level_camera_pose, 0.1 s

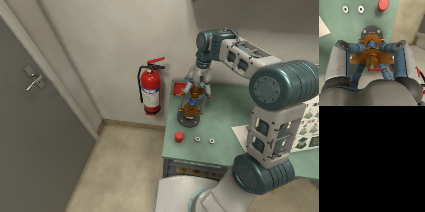R 178 514 505, 0 100 0, -59 0 81, 58, tips 0 -38 156, 39 0 157, 0 39 157, -39 0 157. Base. Camera 1559, 0 78 63, 100 0 0
R545628376500600500441500581058t500500500i500500500m500500500r500500500 B500500500

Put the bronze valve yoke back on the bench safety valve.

R545628376500600500441500581043t500518493i471500488m500470488r530500488
